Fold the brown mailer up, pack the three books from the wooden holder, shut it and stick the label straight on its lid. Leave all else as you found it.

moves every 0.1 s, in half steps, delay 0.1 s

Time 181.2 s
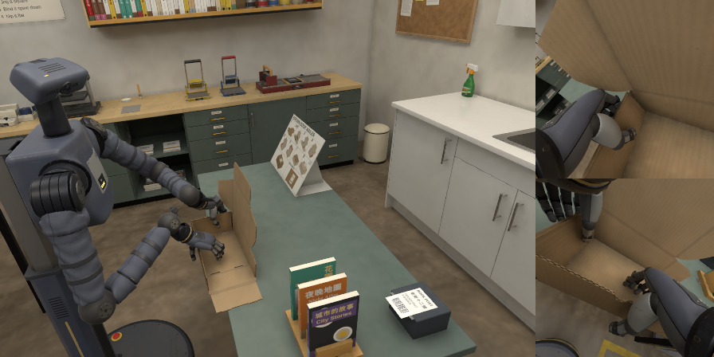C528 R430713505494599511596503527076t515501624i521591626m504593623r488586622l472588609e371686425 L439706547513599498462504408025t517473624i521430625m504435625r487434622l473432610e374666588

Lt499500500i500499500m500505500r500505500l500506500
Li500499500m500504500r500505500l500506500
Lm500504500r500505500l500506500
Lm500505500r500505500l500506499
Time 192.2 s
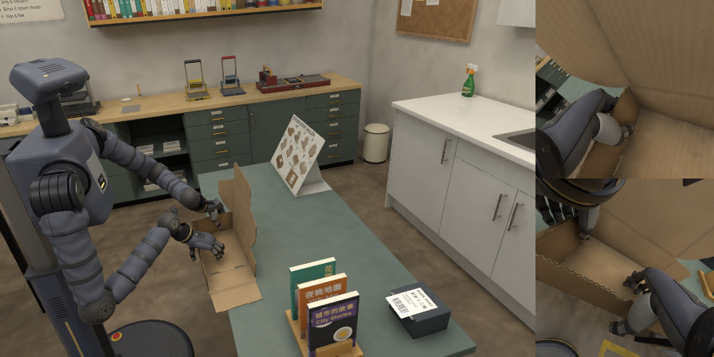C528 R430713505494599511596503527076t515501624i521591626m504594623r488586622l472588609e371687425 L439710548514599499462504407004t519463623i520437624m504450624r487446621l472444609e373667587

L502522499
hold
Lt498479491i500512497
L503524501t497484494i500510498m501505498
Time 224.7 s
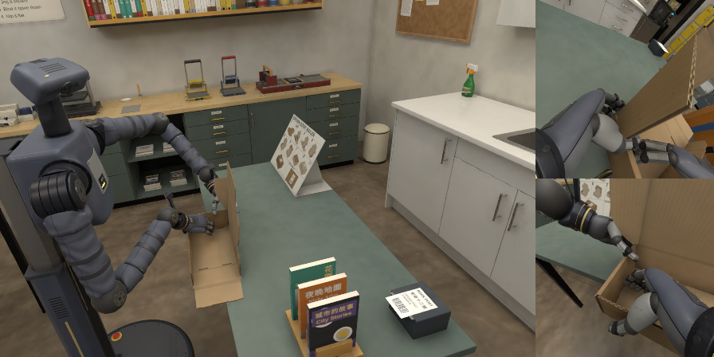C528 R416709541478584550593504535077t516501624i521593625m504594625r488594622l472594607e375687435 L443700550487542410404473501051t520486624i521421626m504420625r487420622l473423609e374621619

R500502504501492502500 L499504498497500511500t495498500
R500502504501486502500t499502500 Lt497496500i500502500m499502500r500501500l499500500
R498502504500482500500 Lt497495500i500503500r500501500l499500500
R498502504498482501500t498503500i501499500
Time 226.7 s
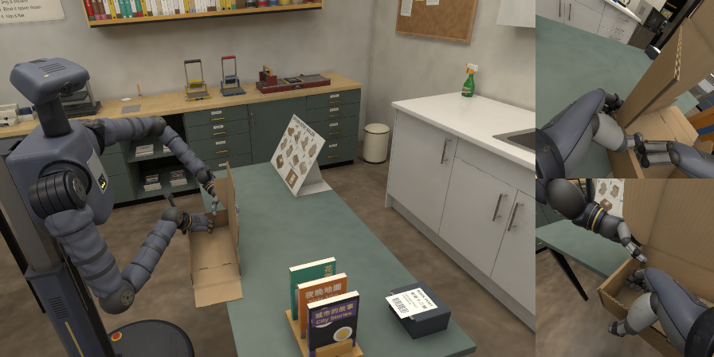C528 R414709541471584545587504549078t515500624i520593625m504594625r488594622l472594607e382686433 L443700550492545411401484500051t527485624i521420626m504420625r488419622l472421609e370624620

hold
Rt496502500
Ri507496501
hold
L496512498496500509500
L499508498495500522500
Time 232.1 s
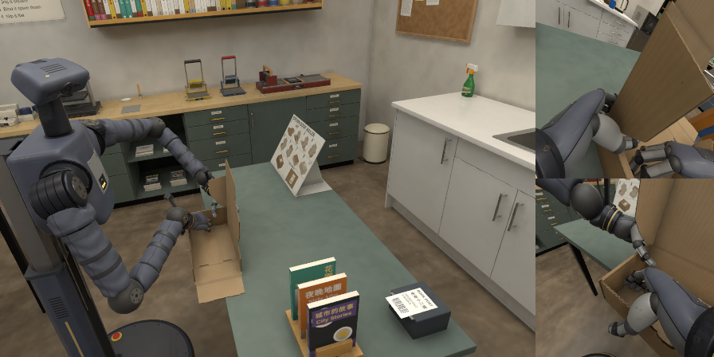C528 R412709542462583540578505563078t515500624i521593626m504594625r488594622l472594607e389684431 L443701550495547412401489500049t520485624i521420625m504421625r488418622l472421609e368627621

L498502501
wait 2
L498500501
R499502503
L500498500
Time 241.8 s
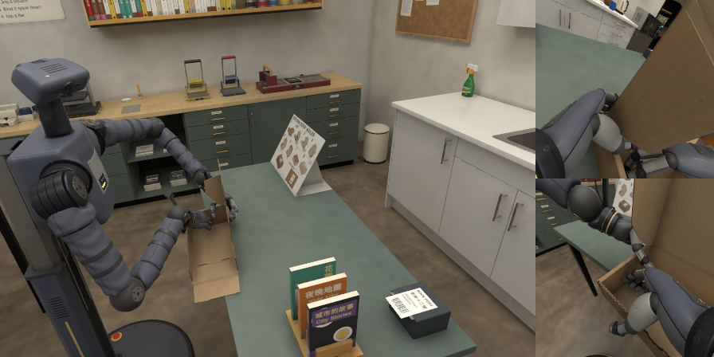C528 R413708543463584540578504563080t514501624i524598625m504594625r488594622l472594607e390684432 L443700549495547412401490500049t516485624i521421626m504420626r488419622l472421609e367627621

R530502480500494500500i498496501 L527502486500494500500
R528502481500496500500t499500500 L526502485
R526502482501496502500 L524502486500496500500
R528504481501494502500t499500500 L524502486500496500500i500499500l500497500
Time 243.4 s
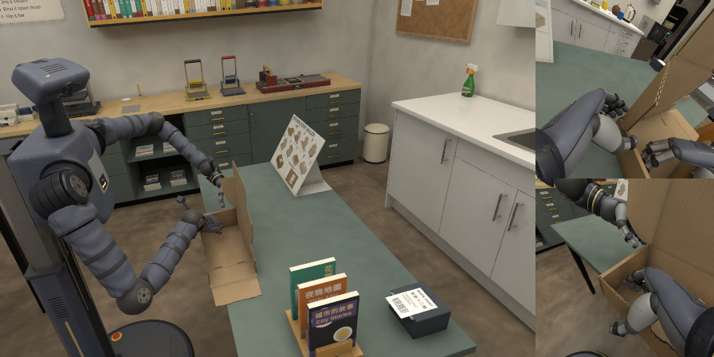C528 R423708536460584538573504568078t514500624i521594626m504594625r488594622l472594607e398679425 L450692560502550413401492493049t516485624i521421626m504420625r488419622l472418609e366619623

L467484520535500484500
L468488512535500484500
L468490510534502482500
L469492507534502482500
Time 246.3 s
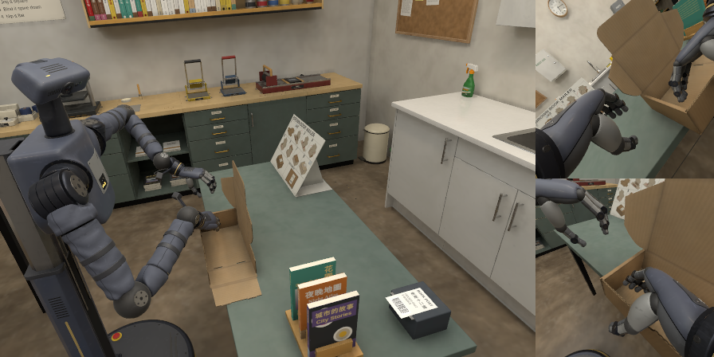C528 R423699531461583539574504567076t515502624i521593626m504593625r488593622l472594607e399678420 L423685572539592494409539515050t515486624i521420626m504420625r488420622l472418609e333613631

R515454444505508501500i500497500m500495500l500497501 L513484413510516532500e620464486
R516474441505510501500t500505500i500497500m500495500r500495500l500495501 L520490409511516533500r500499500
R513488441505510501500t500504500i500497500m500496500r500496500 L534504409510516532500
R511492440507508500500t500504500i500497500m500495500r500495500l500496500 L548518408508514528500t500502500i500499500m500499500l500499500
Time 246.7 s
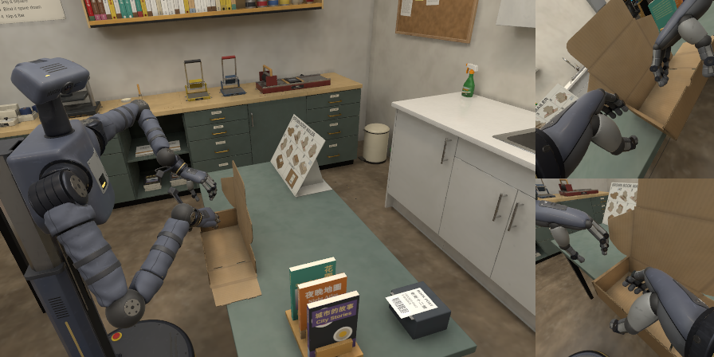C528 R426689519463582545578501562067t515507624i521590626m504587625r488587622l472588609e398674409 L425683556519598496406519527050t515486624i521420626m504420625r488420622l472418609e356607628

R509496441507508500500t500504500i500496500m500496500r500496500 L555536418506510522500r500499500e637486422
R511496440507510500500t500504500i500493500m500495500r500495500l500496500 L556556429504508519500t500502500i500498500m500498500r500498500l500498500e614502422
R512496442505510501500t500504500i500496500m500496500l500497500 L549576450503506512500
R510496443504510500500t500504500i500496500m500495500r500495500l500495500 L539588467
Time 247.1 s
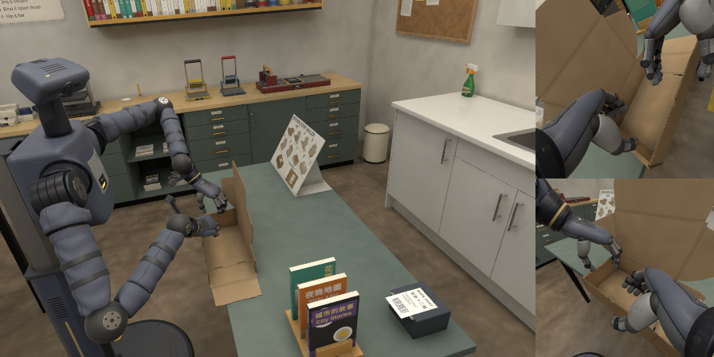C528 R429687506467579552583498556056t515511624i521584626m504582625r488582622l473584609e392669396 L436690539500600501407500536053t515487624i521419626m504419625r488419622l472417609e385604613

R508496444506510499500t500504500i500496500m500496500 L521582485
R509496441507510500500t500504500i500495500m500495500r500495500l500495500e475450438 L508566498499500498500e510548485
R507496442507510500500t500504500i500495500m500496500 L502556503
R506498445507510500500t500504500i500494500m500495500r500495500l500495500 L501552502
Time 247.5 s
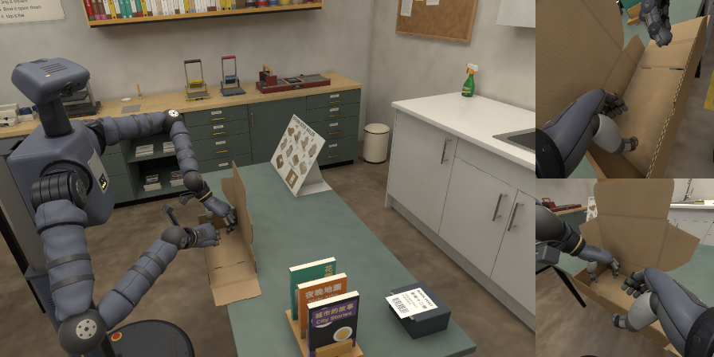C528 R431686494471577557587496550046t515516624i521579626m504576625r488576622l473578609e387660383 L441707534498600501407497537054t515488624i521418626m504418625r488418622l472416609e392615606

R502502452505510501500t500504500i500494500m500496500 L501544502500500500500
R497506460504510500500t500504500i500494500m500495500r500495500l500495500 L501532502
R493510465504508500500t500504500i500495500 L496528505
R494512466505508501500t500504500i500494500m500495500r500495500l500495500 Li500495501m500498501
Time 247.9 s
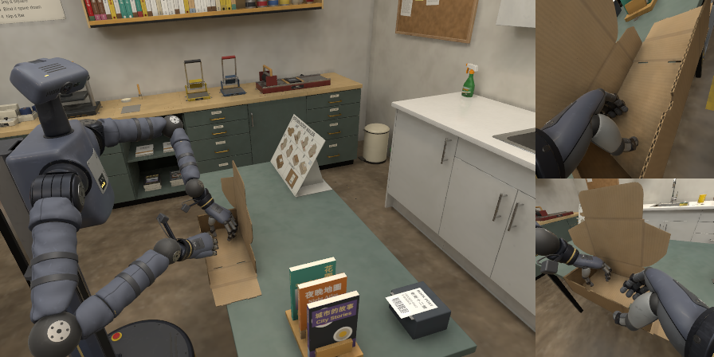C528 R431686483476574563590493543035t515521624i521571626m504570625r488571622l473573609e381651373 L442714534500600500407500537052t515488624i521422625m504420625r488418622l472416609e392621605

R495512468507510500500t500505500 Lm500498501
R493512469507510500500t500505500i500494500m500495500r500495500l500495500 Lt500501501i500494501
R491512470505508501500t500505500r500496500 L494528506m500497501
R493514469505508501500t500505500i500495500m500495500r500495500l500495500 Li501493501
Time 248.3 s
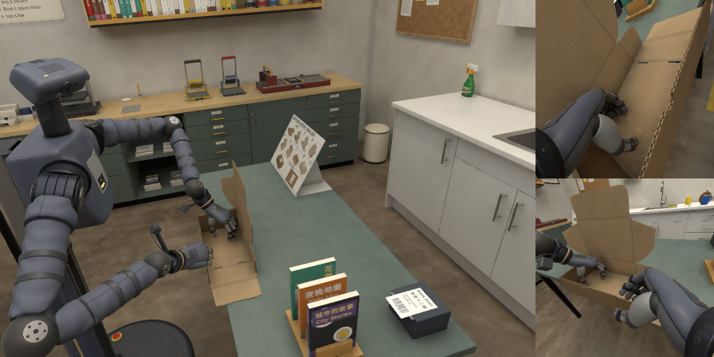C528 R429688476480571568593491536024t515526625i521565626m504565625r488566622l473568609e374644368 L442714534500600500407500537052t515488624i521422625m504420625r488418622l472416609e392622605

R494518471505510501500t500505500m500496500r500496500l500496500 Li501492501m500497501
R496522477505510501500t500505500i500495500m500495500r500495500l500495500
R496536489504508500500t500505500m500496500 Lt500502500i501491500m500496501
R498550501504508500500t500505500i500493500m500495500r500495500l500495500 Li501490500
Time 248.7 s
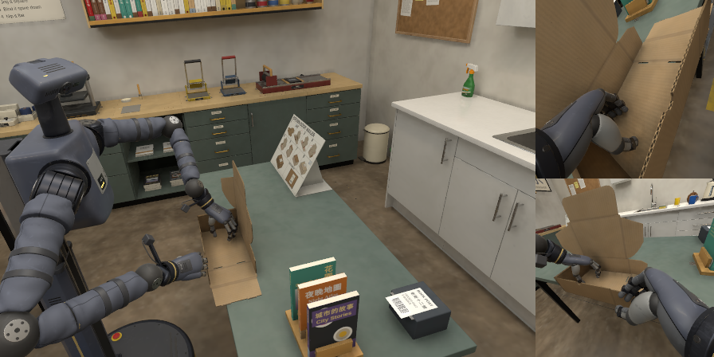C528 R427691470485568572595490529012t515532625i521560626m504560625r488560622l473562609e368639365 L442713534500600500407500537052t515487625i521421625m504419625r488418622l472416609e392621605

R500560512505508501500t500505500i500493500m500495500r500495500l500495500 Lt499503500
R502560515503506501500t500505500i500494499m500495500r500495500l500495500 Li501490501m500496502
R502540511t500505500m500495500r500495500l500495500 Li501489501
R503516505m500499500l500497500
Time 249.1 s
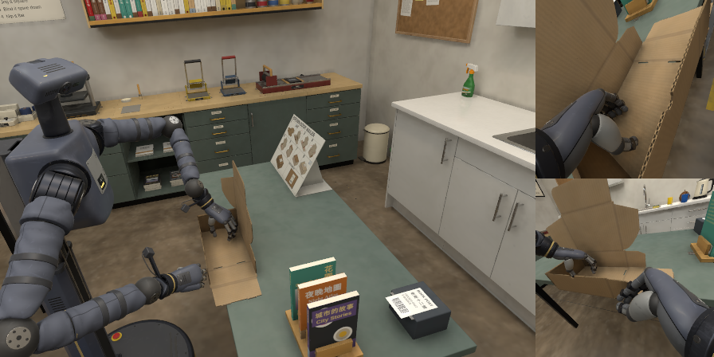C528 R426703471489565575596489524000t515538625i521552626m504553626r488554622l473556609e364648370 L442714534500600500407500537052t515487624i521421625m504419625r488418622l472416609e392621605

Rt500505498i500497499m500499499 Lt499504501i501488501m500495502
R504502500501500502500t501509496i499494498m500498498
Rt501511495i499492497m500497498 Lt499505500i501487500
Rt500503499i499497499m500499500 Lm500495501
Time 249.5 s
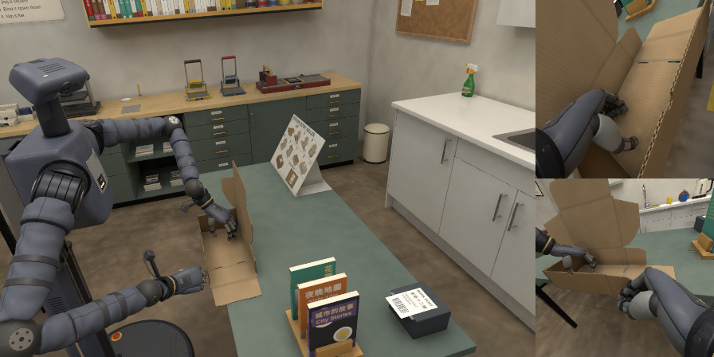C528 R426704472489565575597489524000t515542624i521551626m504551625r488551622l473553609e364649370 L442713534500600500407500537052t515486625i521420626m504419625r488418622l472416609e392621605

hold
Lt499505500
R507502500 Lt499505500
R510504501
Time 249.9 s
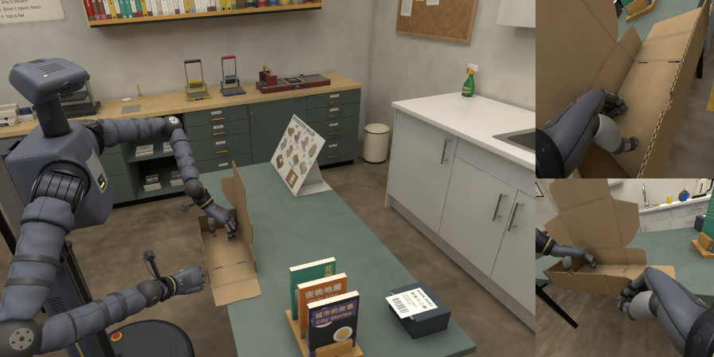C528 R426704472489565575597489524000t514541624i521551626m504550625r488551622l473553609e364649370 L442713534500600500407500537054t515487624i521418626m504419625r488418622l472416609e391622605

R510504501 Lm500494501
hold
Lt499506500
hold
R508502502 Li500489499
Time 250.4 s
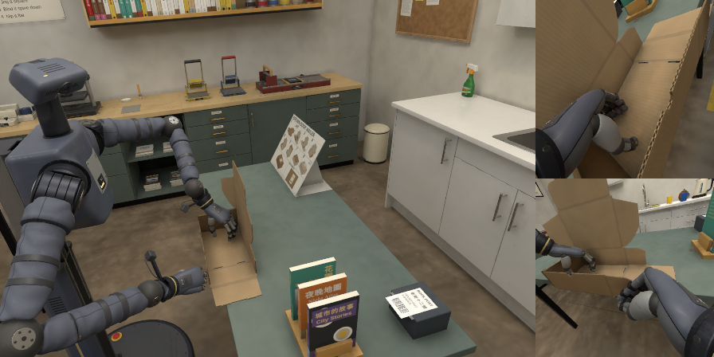C528 R427705472489565575597489524000t514541624i521551626m504550625r488551622l473553609e365649370 L442713534500600500407500537054t515488624i521418626m504418625r488418622l472416609e391622605

R536502509
R567504518
R580502529 Lt500503501i500495500m500496502
R575502539 Lt500495500i500504501m500499501
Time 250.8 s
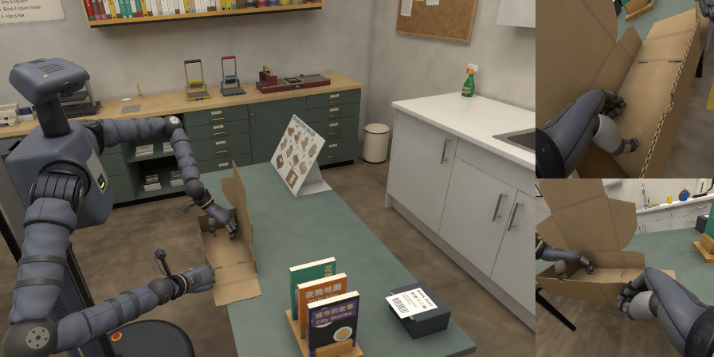C528 R436705474489565575597490524000t514541624i521551626m504550625r488551622l473553609e370651372 L442714534500600501407499537060t515489624i521408625m504420624r488418622l472416609e392621604

R561502554495494503500 Lt501489500i500508501m500501501
R546500565491486505500i500497499 Lt501487499i500510500m500502500
R530500566488478507500t501503499i500498499
R514500562485474509500
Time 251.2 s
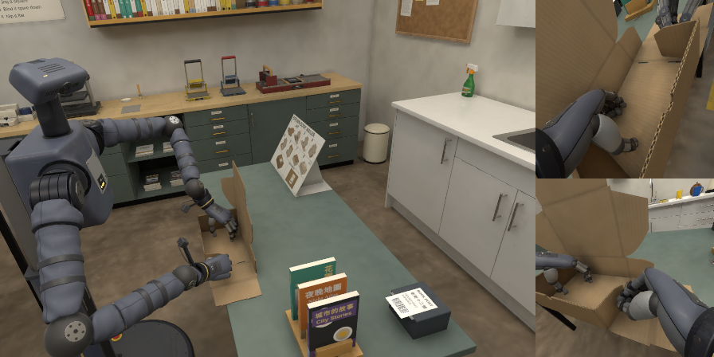C528 R446705486482567572595493531000t514541624i521550625m504550625r488551622l473553609e384658380 L442714534500600501407499537060t515489624i521409625m504420624r488418622l472416609e392621604

R498500555483472510500
R488500549483472510500
R482500544483472510500
R477500539483472510500t501504499 Lt501490499
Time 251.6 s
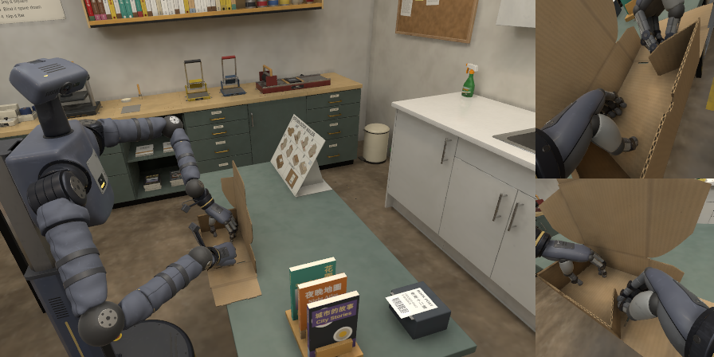C528 R444705497463573557586504550000t514541624i521551625m504550625r488551622l473553609e397660388 L442714534499600501407499537057t515487624i521410625m504420624r488418622l472416609e392621604

R471502534486478508500t502508497i500495498m500499499 Lt501492500m500501501
R471498525490484506500t502511497i500493498m500498499 Lt501493500i500507501
R508482498497494502500t502510497 Lt501495500m500500501
R555462467502506499500 Li500506501
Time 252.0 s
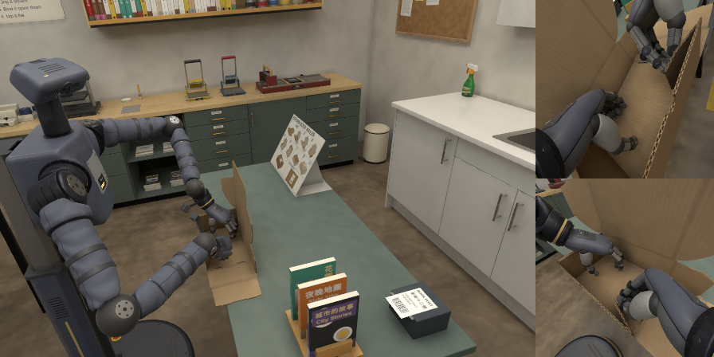C528 R438704502452576544578514562000t514543623i522551626m504550625r488551622l473553609e404661395 L443714534500600501407499537056t515486624i521411625m504420625r488418622l472416609e392621604

R568452450505518492500 Lt500496500
R555454448507528489500t501506498i499494498m500499500
R548466448508534486500t501501499i499497499m501500500
R552478443508536486500
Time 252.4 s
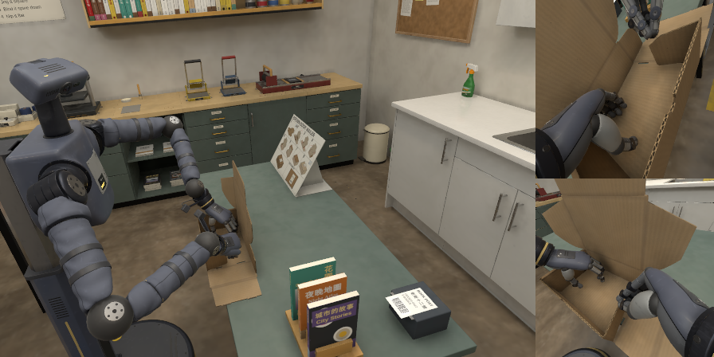C528 R450694492464576554587506549000t514543624i522551626m504550625r488551622l473553609e404655388 L443714534500600500407500537056t515487624i521411625m504420625r488418622l472416609e392621604

R560498433509534488500i499498499m500499500 Lt501495500
R570516426509530488500 Lt501494500
R576530429507528489500
R582536442505526490500
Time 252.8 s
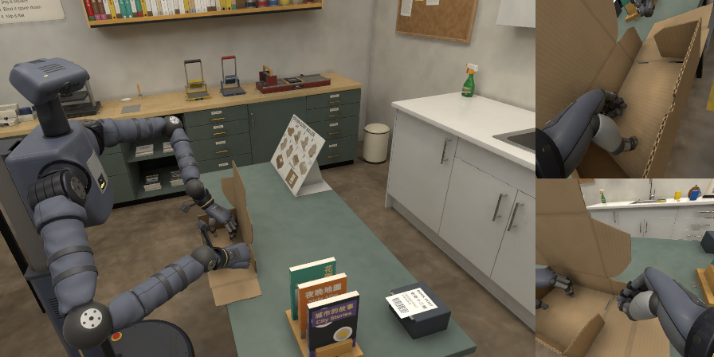C528 R464694478486575565596495527000t514541624i521551626m504550625r488551622l473553609e397651380 L443714534500600500407500537056t515486624i521411625m504420625r488418622l472416609e392621604

R589542477505516492500
R591548515502508496500
R571546556
R536538579
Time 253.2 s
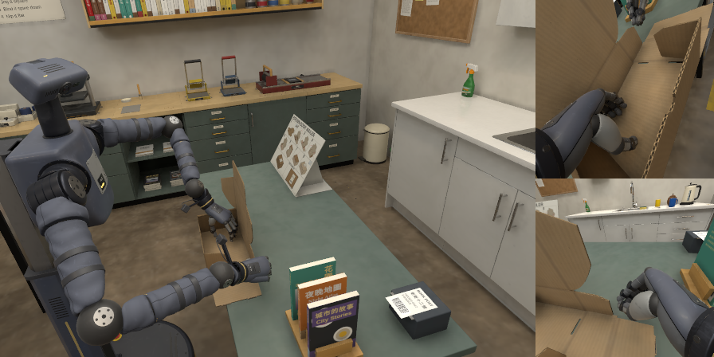C528 R482703475496573568598490517000t514541624i521551626m504550625r488551622l473553609e400655385 L443714534500600500407500537056t515486624i521411625m504420625r488418622l472416609e392621604

R486522555
R444508515
R421502501496506498500 L492528507
R417500513495514496500
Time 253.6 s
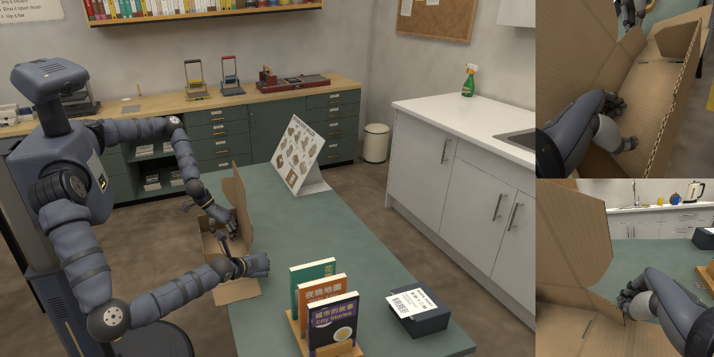C528 R477707483497574567598489516000t514542623i521551626m504550625r488551622l473553609e399663393 L443714534500600500407500537056t515486624i521411625m504420625r488418622l472416609e392621604

R426500535495522496500
R439500553494528494500
R455500565491532493500i500497499
R470500570490534492500
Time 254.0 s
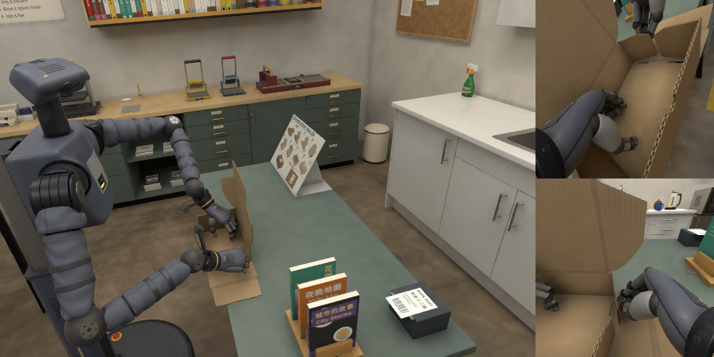C528 R462706491511576564599485500000t514542623i521552626m504550625r488551622l473553609e378677401 L443714534500600500407500537056t515486624i521411625m504420625r488418622l472416609e392621604

R489502574490534492500t501506498i500495498m500499499e433546641
R501502576491532493500t502511497i499493497m500498499e466528626
R516502570494524494500e501514591
R523498554495514496500t502510497e525506553
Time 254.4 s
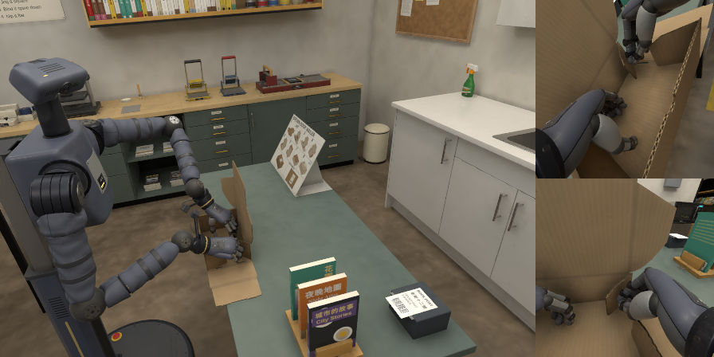C528 R460706504530579554595479477000t514543623i521551625m504550625r488551622l473553609e363687429 L442714534500600500407500537056t515486624i521411625m504420625r488418622l472416609e392621604

R504482507498506497500e531498481
R477466458t502508497r500501500e517490420 Li500507500
R474464441499488494500t501497500i500504501m500508501r499510502l498509502
R485468451496474486500t501500500i500502500m500505501r499506501l500503500
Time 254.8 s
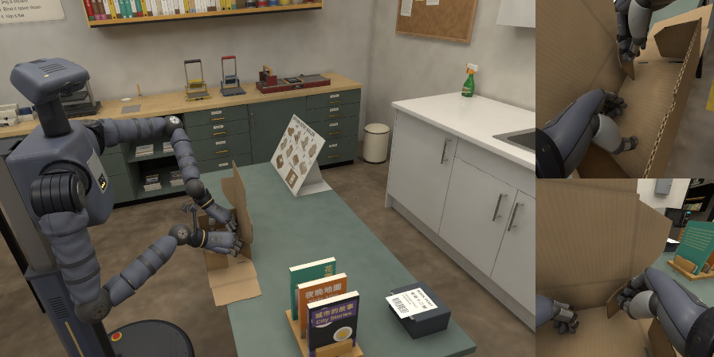C528 R459701502534579551594476474000t514543623i521551625m504550625r488551622l473553609e367687427 L443714534500600500407500537056t515486624i521411625m504420625r488418622l472416609e392621604

R493474462494468483500t501488501i500510500m500513502r500510500l499510500
R496476465493468481500t501479501i501519500m500517500r501512499l500514499 Li500506500
R496476463492468479500t500473500i500522500m501520499r501523499l500524499 Lt501495499
R495476461492470479500t500472500i499523500m501519499r500525499l499524500
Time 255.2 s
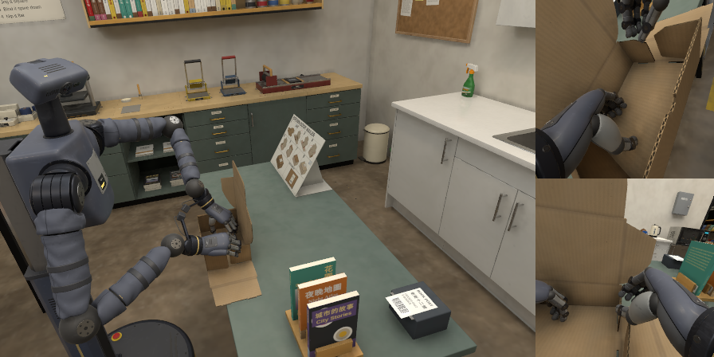C528 R456695494533576555593462497023t515528625i522566626m504567626r488566622l471568610e370681406 L443714534500600500407499537056t515486624i521411625m504420625r488418622l472416609e392621604

R493480462490470480500t500474500i499527499m500521500r500528499l499521498 Lt500496500
R492484463489470478500t500475500i500528499m500525501r500526499l501517495 Lt500497501i500505501m500499501
R489494462489470481500t500478498i500520498m500523500l502515493
R484506461486470485500t500478496m500515499r500510500
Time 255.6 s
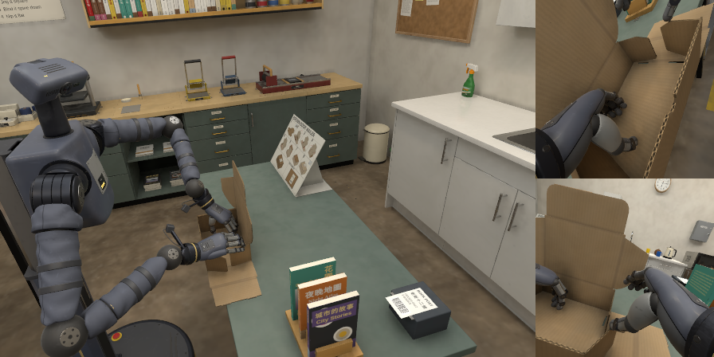C528 R455690485533575557583448520080t515504626i521601625m504596627r488601622l472596607e374669388 L443714534500600500407500537056t515487624i521411625m504420625r488418622l472416609e392621604

R479518461484470484500t501478494 Lt501496499
R481518460485470483500t501484494r500501500 Lt501494499i500506500
R480516456486468485500 Lt501493499i500507500m501500500
R479514454488468484500t500496498 Lt501494500
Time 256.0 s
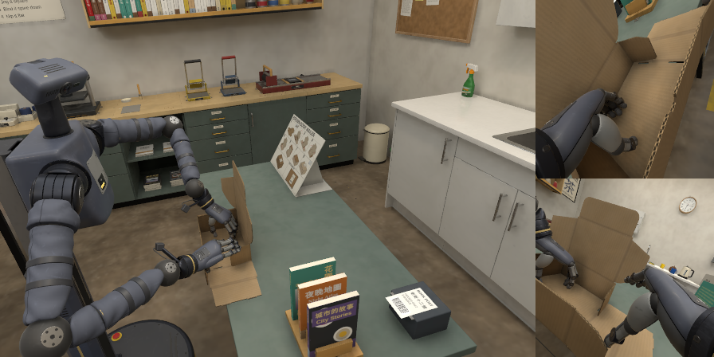C528 R450692476530577556569442543096t516481620i521601626m504606626r488607622l472604602e375656375 L443714534500600500407500537056t515487624i521411625m504420625r488418622l472416609e392621605

R478516452491468485500t499504502 Li499506500
R477518451492466486500t499509504 Lt500495500
R475520447495466484500
R476524444500470484500t500505502e468492494 Lt501496500
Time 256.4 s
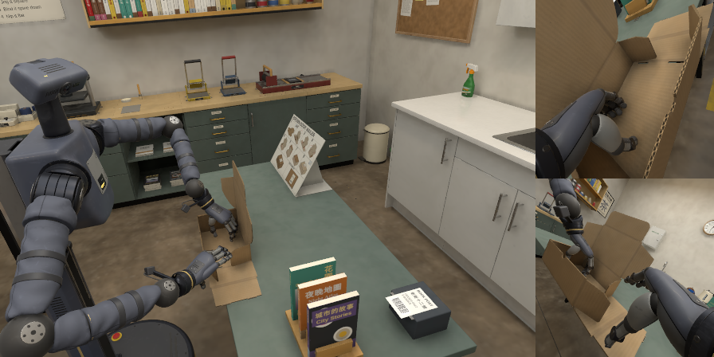C528 R444695465525578557549438562096t515484622i521601626m504606626r488607621l472604602e373645368 L443714534500600500407500537056t515486624i521411625m504420624r488418622l472416609e392621604

R475544447512480486500e447536516 Lm500499501
R478564455528490488500e438572540 Lt500497501i500505501
R480574463534502487500e438588560
R483570468533508485500e450584568 Lt501498500
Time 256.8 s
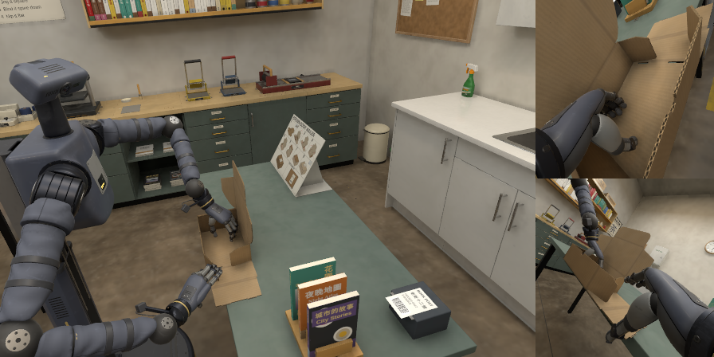C528 R438704454526567570533426558096t515488623i521601626m504606625r488607621l472604602e363651371 L442714534500600500407500537056t515486624i521411625m504420625r488418622l472416609e392621604

R484568473530512484500 Lt501496499i500506500
R486566476529516482500 Lt501494499
R487562478526520482500
R485562479523522479500 Lt501495500
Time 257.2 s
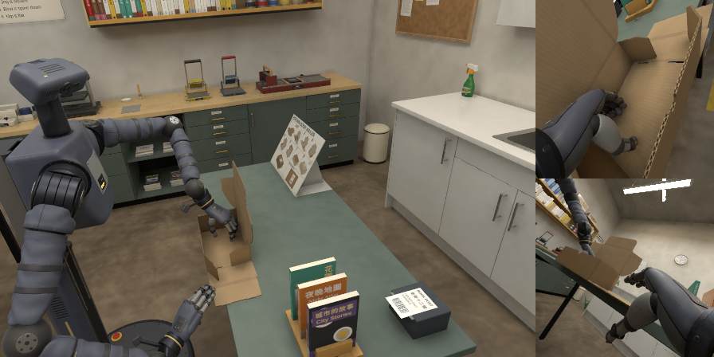C528 R435718448541545579527411536096t515488623i521601626m504606625r488607621l472604602e354667386 L443714534500600500407500537056t515487624i521411625m504420625r488418622l472416609e392621605

R486560480518524480500 Lt501496500
R488556484514524480500
R494536490508516486500 Lt501497500i500505500
hold
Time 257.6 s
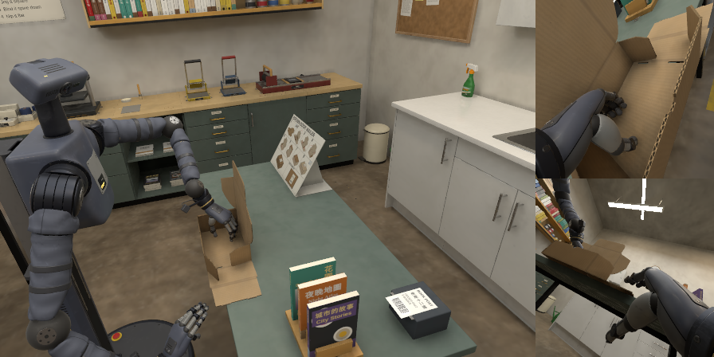C528 R431729443560527575518404521096t515488623i521601626m504606625r488607621l472604602e354678401 L443714534500600500407500537056t515487624i521411625m504420624r488418622l472416609e392621604

R507502503500502500500
Lt500498501
R502500503t500503501i501500500m500497500r500496500l500498501 Li500504501
R502490508502500511500t500505502i500498500m500495500r500495500l500497502 Lt500499501
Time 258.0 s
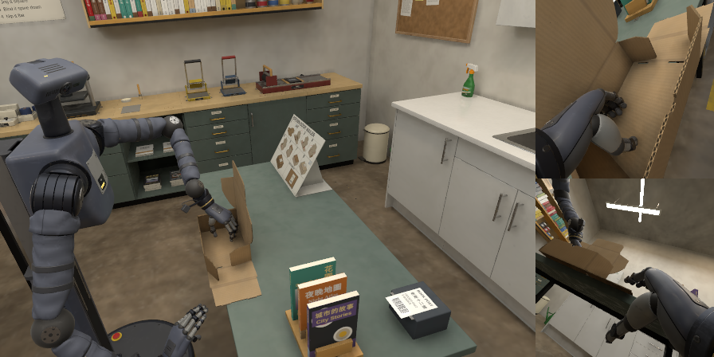C528 R431729443561526574517403520096t515488623i521601626m504606625r488607621l472604602e355679403 L443714534500600501407499537056t515487624i521411625m504420624r488418622l472416609e392621604

R501478513504502519500r500495500
R500472516504504523500t500505501i500501499m500495500r500495500 Lt501497500i500505501
R498472515504504523500t500505500i500503498m500495500r500495500l500497501 Lt501495499i500506500
R499472514504502523500i500504498m500495500r500495500l500497502 Lt501494499
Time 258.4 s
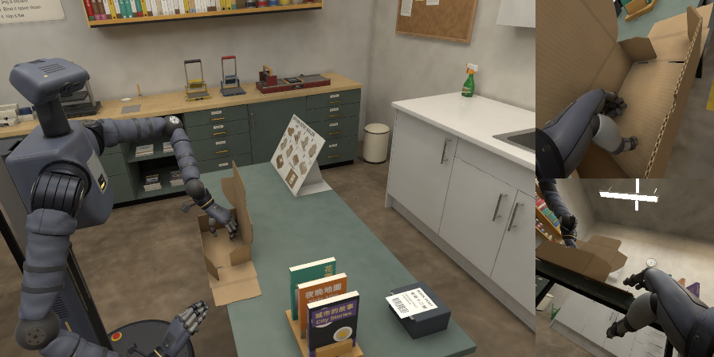C528 R431725446559532574530406517088t515494625i521595627m504600625r488599622l473601604e348676400 L443714534500600500407500537056t515486624i521411625m504420625r488418622l472416609e392621604

R501474513504502523500t500504500i500509498m500495500r500495500l500499501
R501476513503502521500t500504500m500495500r500495500l500501500 Lt501495500
R501478513503502521500t500504500m500495500r500495500l500498501 Lt501496500
R501478513504500523500t500504500m500495500r500495500l500496502 Li500505501
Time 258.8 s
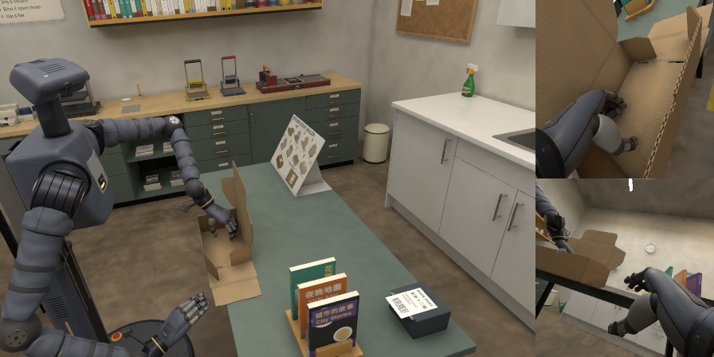C528 R430719449554540575545412514082t515500625i521601626m504593625r488593621l473599605e341671395 L443714534500600500407500537056t515487624i521411625m504420624r488418622l472416609e392621604

R500478512503500524500t500504500m500495500r500495500 Lt500497501
R500478512502498522500t500504500m500495500r500495500l500496502
R503478512502498522500t500504500m500495500r500495500l500496502
R504480511500498523500t500504500m500495500r500495500l500496502 Lt501496500i500506500
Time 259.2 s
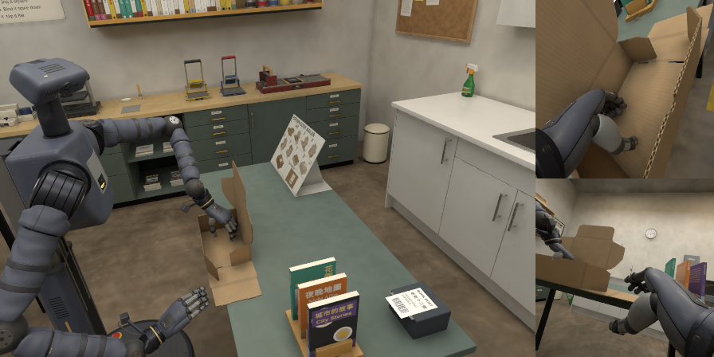C528 R429714451546547576560421513075t515505625i521602625m504587625r488587621l473594607e338666390 L442714534500600500407500537056t515486624i521411625m504420625r488418622l472416609e392621604

R503480512497496523500t500504500m500495500r500495500l500495501 Lt501494499
R503480512497496523500t500504500m500495500r500495500l500495501 Li500507500
R504482514497496523500t500503500m500495500r500495500l500494500
R504482514497496523500t500503500m500495500r500495500l500495500 Lt501495500i500506500
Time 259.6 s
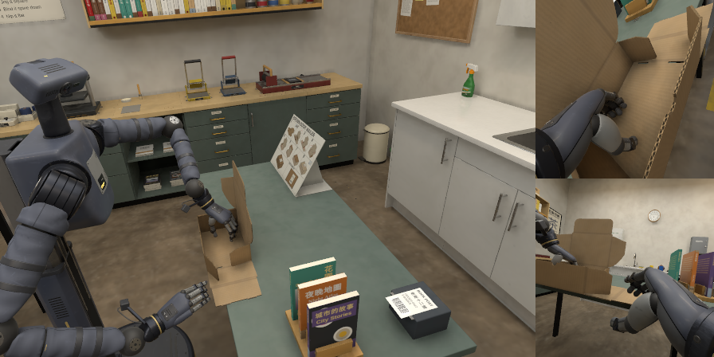C528 R429710453535555576572432515067t515509625i521602625m504581625r488580621l473587609e338660383 L443714534500600500407500537056t515486624i521411625m504420625r488418622l472416609e392621604

R505484516497494523500t500504500m500495500r500495500l500496500 Lt501496500
R507490519497494523500m500495500r500495500l500495500
R508494521497496523500t500503500m500495500r500495500l500495500 Lt500497500i500505500
R509496523497498523500t500503500m500495500r500495500l500495500
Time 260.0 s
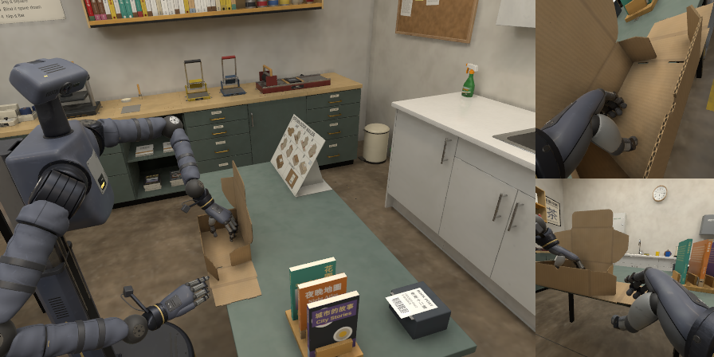C528 R429708457522561576582446520060t515513625i521602625m504574625r488574621l473580609e344654376 L443714534500600500407500537056t515487624i521411625m504420624r488418622l472416609e392621604

R510496524497498523500t500504500m500495500r500495500l500495500 Lt500498501
R510496524497496523500m500495500r500495500l500495500 Lt500499501i500504501
R510498524500496523500t500504500m500495500r500495500l500495500 Lm500498501
R510500524500498523500t500504500m500495500r500495500l499495500
